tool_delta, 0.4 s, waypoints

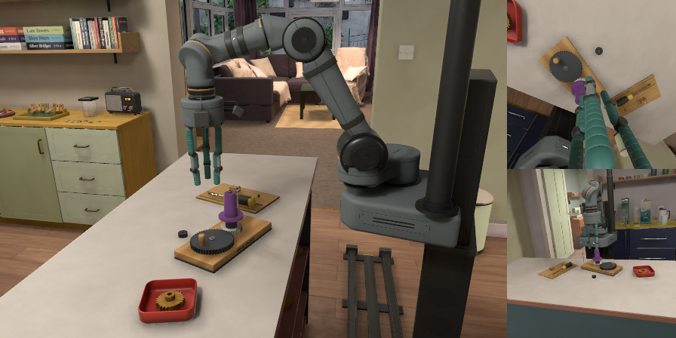R -123 350 953, 0 100 1, -90 0 44, 39. Base. Camera 520, -1 33 94, 100 2 0

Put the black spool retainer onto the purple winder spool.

R523573623500500481500 B500500500
